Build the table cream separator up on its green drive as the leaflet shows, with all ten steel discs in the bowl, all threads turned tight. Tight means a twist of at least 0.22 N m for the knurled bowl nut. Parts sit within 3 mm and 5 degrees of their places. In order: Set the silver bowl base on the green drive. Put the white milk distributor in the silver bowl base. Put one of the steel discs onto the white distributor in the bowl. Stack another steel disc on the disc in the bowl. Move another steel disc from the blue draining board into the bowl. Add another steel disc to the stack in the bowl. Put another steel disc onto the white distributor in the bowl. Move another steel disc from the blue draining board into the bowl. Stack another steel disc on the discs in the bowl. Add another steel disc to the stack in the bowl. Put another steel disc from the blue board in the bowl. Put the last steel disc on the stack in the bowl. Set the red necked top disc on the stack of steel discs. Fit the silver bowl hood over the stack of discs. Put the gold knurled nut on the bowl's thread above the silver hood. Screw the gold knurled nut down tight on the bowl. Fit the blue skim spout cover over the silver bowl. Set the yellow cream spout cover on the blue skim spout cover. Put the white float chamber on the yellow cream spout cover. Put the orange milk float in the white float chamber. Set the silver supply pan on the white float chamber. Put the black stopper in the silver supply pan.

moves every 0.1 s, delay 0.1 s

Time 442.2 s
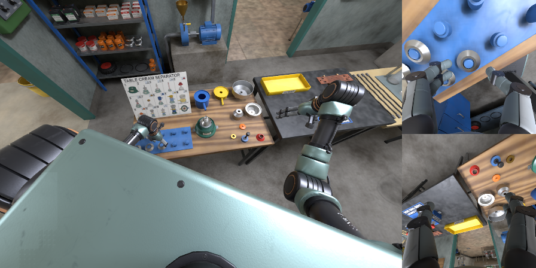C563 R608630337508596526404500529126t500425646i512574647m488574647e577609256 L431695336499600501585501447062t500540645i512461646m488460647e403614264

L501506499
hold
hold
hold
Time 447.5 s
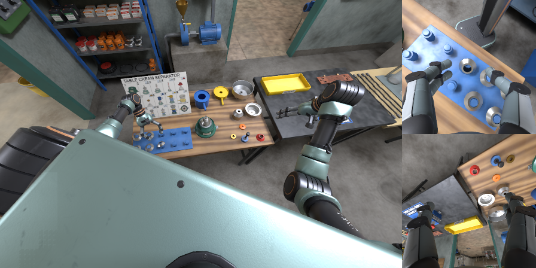C563 R608630337508596526404500529126t500425646i512574647m488574647e576609255 L425681342533583454423495436062t500540646i512461646m488460647e404606293

L500499499
hold
hold
R501504499e500504501 L501504499e501505500
R501512499e500512501 L501511499e501513500
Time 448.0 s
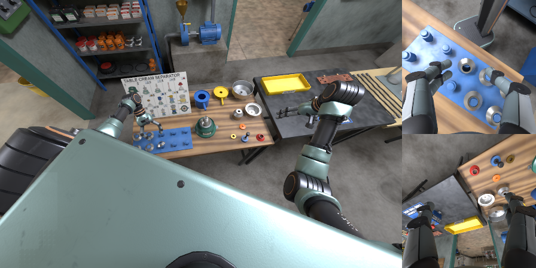C563 R608630337508596526404500529126t500425646i512574647m488574647e577609255 L425681342532583453422495437062t500540646i512461646m488460647e405606294

R500517499e500518501 L500517498e500519500
R500515499e500516501 L500515499e500517500
R500508499e500509501 L500508499e500510501
hold
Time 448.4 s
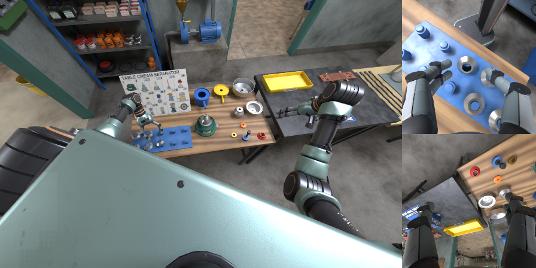C563 R608630337508596526404500529126t500425646i512574647m488574647e577609256 L425681342532583454423495437062t500540646i512461646m488460647e405606294

hold
hold
hold
L501505500
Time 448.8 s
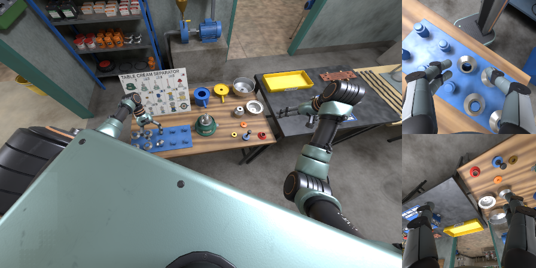C563 R608630337508596526404500529126t500425646i512574647m488574647e577609256 L425681342532583454423495437062t500540646i512461646m488460647e405606294

L501512500501500500500
L502517499
L501518499501500501500
L501515499
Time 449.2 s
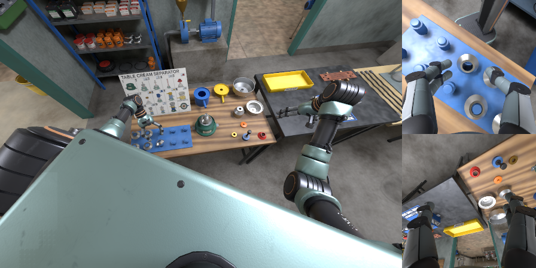C563 R608630337508596526404500529126t500425646i512574647m488574647e577609256 L425687343532583454423495437062t500540646i512461646m488460647e409607296

L501511499
L500505499
hold
hold
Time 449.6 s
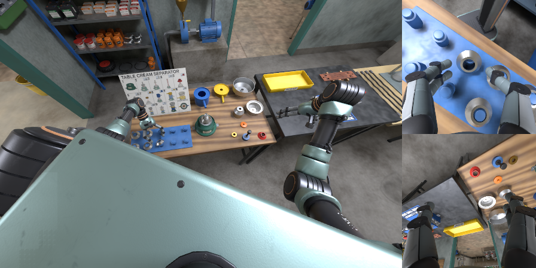C563 R608630337508596526404500529126t500425646i512574647m488574647e577609256 L425691343532583454423495437062t500540646i512461646m488460647e411608297

hold
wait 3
L503505496
L505511492499500499500
L507514490
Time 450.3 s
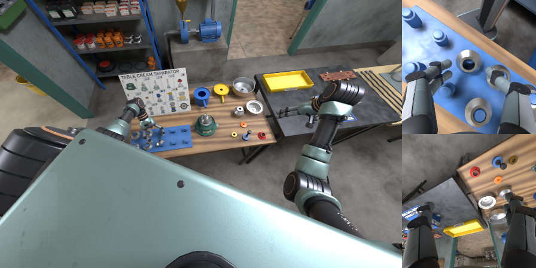C563 R608630337508596526404500529126t500425646i512574647m488574647e577609256 L426692342531583454423495437062t500540646i512461646m488460647e411608297

L506513491
L504509494
L502504496
hold
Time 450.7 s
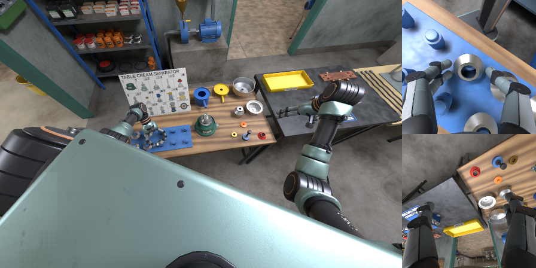C563 R608630337508596526404500529126t500425646i512574647m488574647e576609256 L428697339532582453423495437062t500540646i512461646m488460647e414609297

hold
hold
Lt500495500i500505500m500505500
hold
Lt500495500i500505500
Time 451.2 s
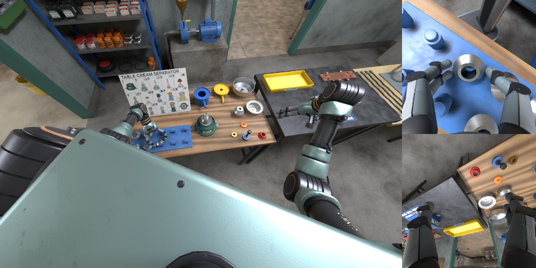C563 R608630337508596526404500529126t500425646i512574647m488574647e577609256 L428698339532583454423495437059t500538646i512463647m488462647e414609297

Lt500499500i500505500m500505500
Li500499500m500505500
Lt500499500i500501500m500501500
Lt500494499i500503500m500502500
Lt500490498i500507499m500505499
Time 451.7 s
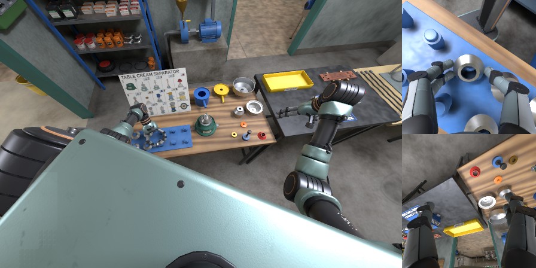C563 R608630337508596526404500529126t500425646i512574647m488574647e577609256 L428698339532583454423495437056t500537646i512464647m488464647e414609297

Lt500488498i500508499m500507499
Lm500508499
Li500509499m500509499
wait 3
L500495499
L500486499
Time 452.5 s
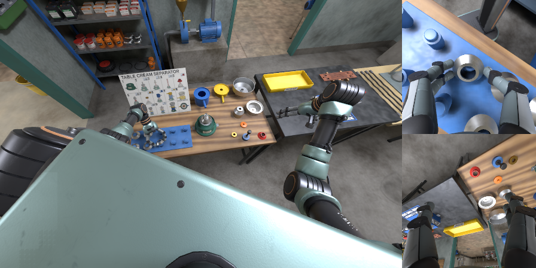C563 R608630337508596526404500529126t500425646i512574647m488574647e577609256 L428698339532583454423495437053t500535646i512465647m488465647e414609297

L500477498
L501470498
L505468500501500501500
L513472503502500501500
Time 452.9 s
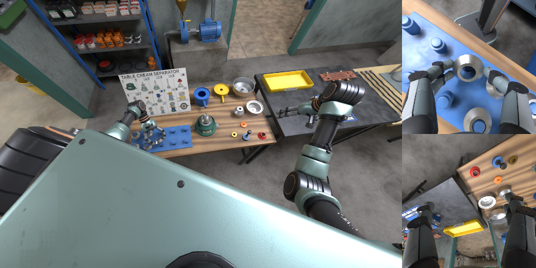C563 R608630337508596526404500529126t500425646i512574647m488574647e577609256 L428689339532583454423495437053t500535646i512465647m488465647e408609292

L524474507503500502500
L535472512505501504500
L544470515507501505500
L546471516507500505500
